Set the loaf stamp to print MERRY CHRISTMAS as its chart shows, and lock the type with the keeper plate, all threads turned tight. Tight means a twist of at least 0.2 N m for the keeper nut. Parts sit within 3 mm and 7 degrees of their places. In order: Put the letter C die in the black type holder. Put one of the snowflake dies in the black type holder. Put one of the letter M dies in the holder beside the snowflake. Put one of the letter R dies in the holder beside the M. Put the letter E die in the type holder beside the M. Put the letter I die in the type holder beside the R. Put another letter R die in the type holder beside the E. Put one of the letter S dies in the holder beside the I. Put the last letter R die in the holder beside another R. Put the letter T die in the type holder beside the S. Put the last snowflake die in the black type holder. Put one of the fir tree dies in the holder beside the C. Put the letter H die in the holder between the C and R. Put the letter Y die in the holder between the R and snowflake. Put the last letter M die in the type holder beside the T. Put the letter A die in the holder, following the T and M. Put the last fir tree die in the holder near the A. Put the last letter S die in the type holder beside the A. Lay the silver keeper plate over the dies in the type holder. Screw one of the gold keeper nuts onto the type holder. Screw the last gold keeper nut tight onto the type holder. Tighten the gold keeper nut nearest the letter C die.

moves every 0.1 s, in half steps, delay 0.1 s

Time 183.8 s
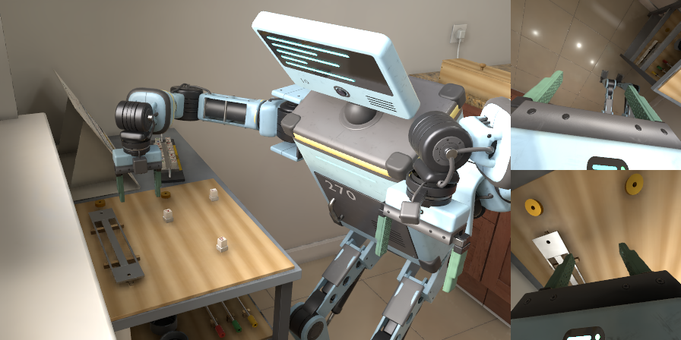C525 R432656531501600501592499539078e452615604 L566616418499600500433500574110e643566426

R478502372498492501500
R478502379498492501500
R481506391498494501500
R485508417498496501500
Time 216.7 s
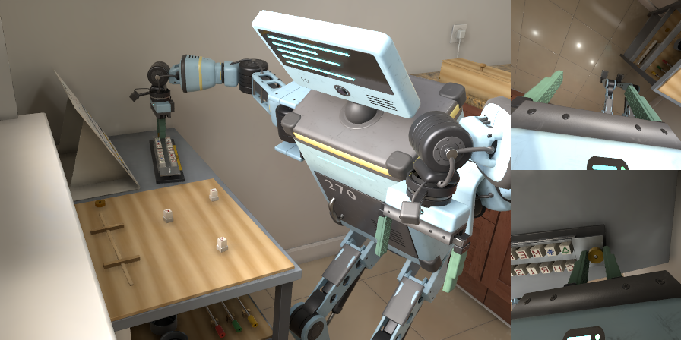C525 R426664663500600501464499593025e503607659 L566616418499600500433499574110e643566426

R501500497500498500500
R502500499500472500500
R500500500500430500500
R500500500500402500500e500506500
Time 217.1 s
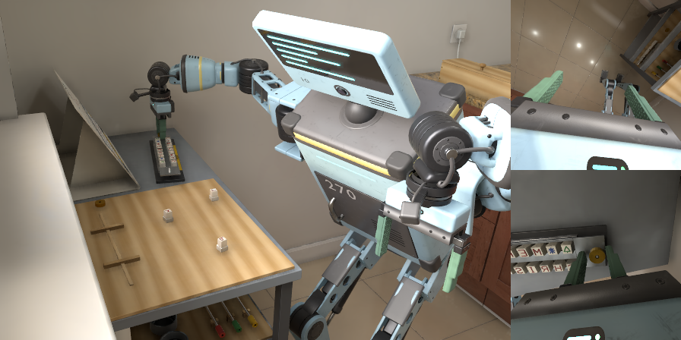C525 R426664663500600500450500587034e503606659 L566616418499600500433499574110e643566426

R500500500503396501500
R500500500503396501500e498506501
R501500502502396499500
R500502500502396499500e500506500
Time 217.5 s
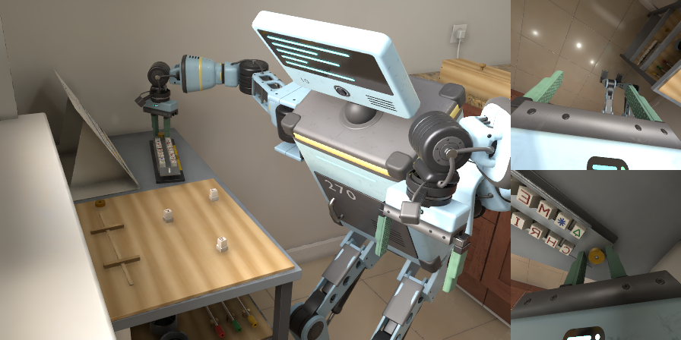C525 R426664663500600500403500526034e503607659 L566616418499600500433499574110e643566426

R500500500501394502500
R500500500501394502500
R500500500503396501500e503506501
R500500500502396499500
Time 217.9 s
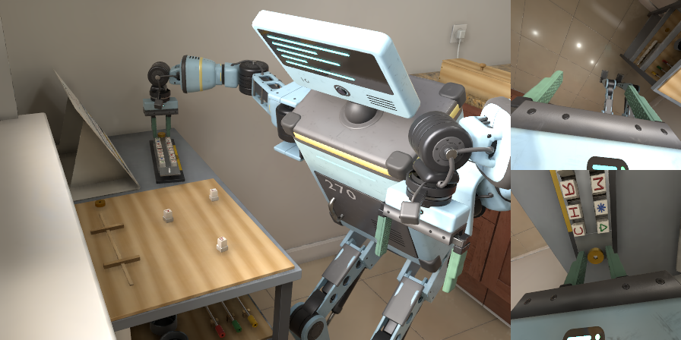C525 R426664663499600500414500449034e503608659 L566616418499600500433499574110e643566426

R500500500500396500500
R500500500501396502500e501504502
R500498500501396502500
R500500500502394499500e497506499
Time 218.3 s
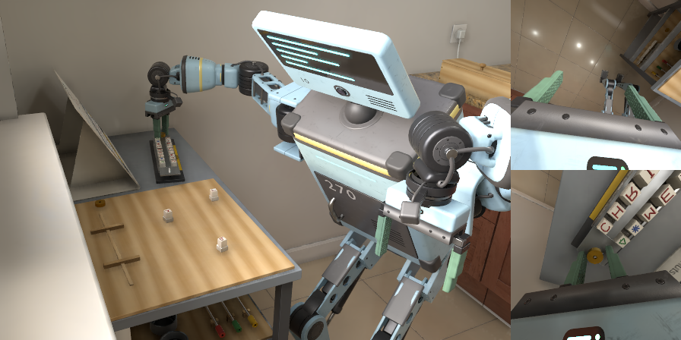C525 R426664663499600500475500403034e503609659 L566616418499600500433499574110e643566426

R500500500503394501500
R500500500501394502500
R501500502500396500500e500504500
R500500500502396499500
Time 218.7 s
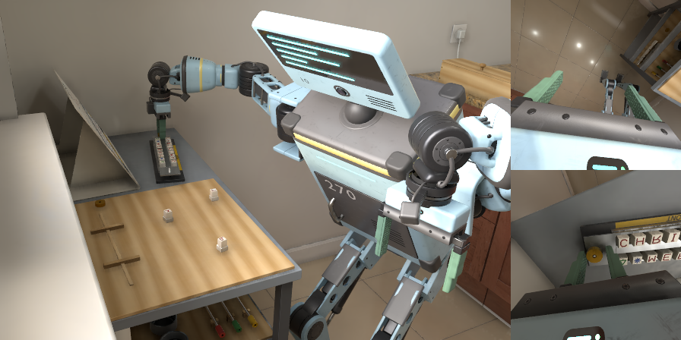C525 R426664663499600500552500415034e503609659 L566616418499600500433499574110e643566426

R499500498503396501500e503506501
R500500500501394502500
R500500500500394500500
R500500500502396499500e497504499
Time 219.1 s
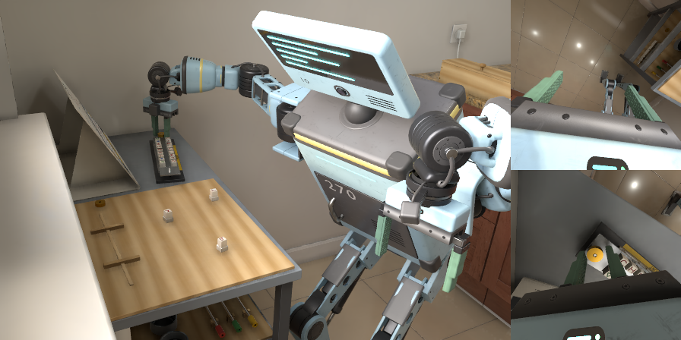C525 R426664663499600500597501477034e503610659 L566616418499600500433499574110e643566426

R500500500503396501500
R500500500501394502500e498504501
R500500500502396499500
R500500500502396499500e497504499
